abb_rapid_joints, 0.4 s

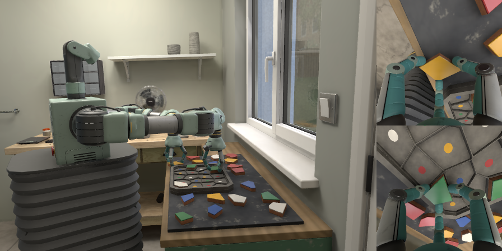R joints 87 9 -93 62 -124 104 112, 604 -43 50, 0 0 -100, 3 100 0, 44, tips 0 -31 146, 25 14 146, -26 15 146. L joints 82 40 -89 102 -130 106 18, 500 197 32, 0 0 -100, 98 -19 0, 62, tips 0 39 147, 34 -20 147, -34 -20 147. Torso joints 333. Base. Camera -81 -1079 456, 46 87 -16, 88 -47 -4
T_ROB_R: MoveAbsJ [87.4,9.2,-92.7,61.7,-123.8,103.7,111.8], vmax, fine, tool0;
T_ROB_R: g_MoveTo 43.5;
T_ROB_R: Set_thumb [0.0,-30.9,146.4];
T_ROB_R: Set_index [24.9,14.3,146.4];
T_ROB_R: Set_middle [-25.9,14.5,146.5];
T_ROB_L: MoveAbsJ [82.4,39.8,-89.1,101.7,-130.3,105.6,17.6], vmax, fine, tool0;
T_ROB_L: g_MoveTo 61.9;
T_ROB_L: Set_thumb [0.0,38.5,146.7];
T_ROB_L: Set_index [33.9,-20.1,146.8];
T_ROB_L: Set_middle [-33.8,-19.5,146.6];
Set_torso [333.1];
Set_base [0.0,0.0,0.0];

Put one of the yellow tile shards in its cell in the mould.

T_ROB_R: MoveAbsJ [87.4,9.1,-92.7,61.6,-123.7,103.7,111.8], vmax, fine, tool0;
T_ROB_R: g_MoveTo 49.5;
T_ROB_R: Set_thumb [0.0,-32.9,146.4];
T_ROB_R: Set_index [28.2,16.0,146.4];
T_ROB_R: Set_middle [-28.4,16.3,146.5];
T_ROB_L: MoveAbsJ [82.4,39.7,-89.1,101.6,-130.3,105.6,17.5], vmax, fine, tool0;
T_ROB_L: g_MoveTo 42.0;
T_ROB_L: Set_thumb [0.0,30.1,144.9];
T_ROB_L: Set_index [23.8,-14.1,144.4];
T_ROB_L: Set_middle [-23.9,-13.7,144.2];
